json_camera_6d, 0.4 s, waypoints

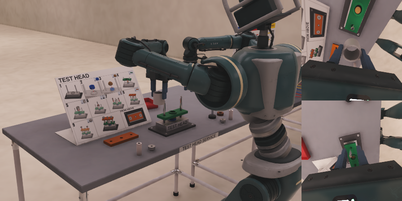R 181 -57 1696, -1 96 29, 67 22 -71, 28. L 36 -23 1566, 0 96 29, 76 19 -62, 49. Base. Camera 628, 0 -95 -30
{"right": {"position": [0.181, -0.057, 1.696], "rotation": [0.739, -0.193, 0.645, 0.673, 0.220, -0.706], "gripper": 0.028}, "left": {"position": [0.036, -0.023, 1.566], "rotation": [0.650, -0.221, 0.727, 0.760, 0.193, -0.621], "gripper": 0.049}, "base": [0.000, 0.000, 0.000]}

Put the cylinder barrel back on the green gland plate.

{"right": {"position": [0.253, -0.056, 1.747], "rotation": [0.740, -0.196, 0.644, 0.673, 0.217, -0.707], "gripper": 0.028}, "left": {"position": [0.090, -0.057, 1.626], "rotation": [0.609, -0.235, 0.757, 0.793, 0.184, -0.581], "gripper": 0.040}, "base": [0.000, 0.000, 0.000]}
